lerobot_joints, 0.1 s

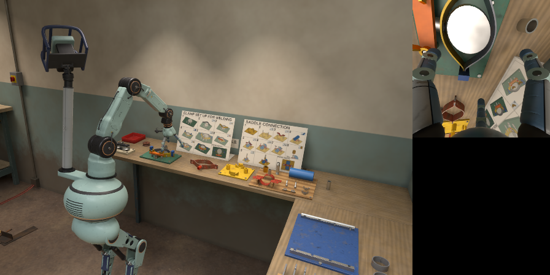R joints 13 21 103 4 36 -1, 500 -118 933, 19 -4 -98, 95 -26 19, 142, tips 0 -84 145, 71 41 147, -71 41 147. Torso joints 239. Base. Camera -1233 -1169 1685, 86 39 -32, 42 -91 3
{"j1.pos": 13.2, "j2.pos": 20.8, "j3.pos": 102.9, "j4.pos": 3.8, "j5.pos": 36.2, "j6.pos": -0.6, "grip.pos": 100, "thumb_x.pos": 0.0, "thumb_y.pos": -84.4, "thumb_z.pos": 145.4, "index_x.pos": 71.0, "index_y.pos": 41.2, "index_z.pos": 146.6, "middle_x.pos": -71.5, "middle_y.pos": 41.0, "middle_z.pos": 146.9, "t1.pos": 238.6, "forward.pos": 0.0, "left.pos": 0.0, "turn_left.pos": 0.0}

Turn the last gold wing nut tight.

{"j1.pos": 15.1, "j2.pos": 20.1, "j3.pos": 104.5, "j4.pos": 5.0, "j5.pos": 35.2, "j6.pos": -4.1, "grip.pos": 100, "thumb_x.pos": 0.0, "thumb_y.pos": -80.2, "thumb_z.pos": 147.4, "index_x.pos": 70.6, "index_y.pos": 40.7, "index_z.pos": 146.5, "middle_x.pos": -71.4, "middle_y.pos": 40.9, "middle_z.pos": 146.9, "t1.pos": 238.6, "forward.pos": 0.0, "left.pos": 0.0, "turn_left.pos": 0.0}
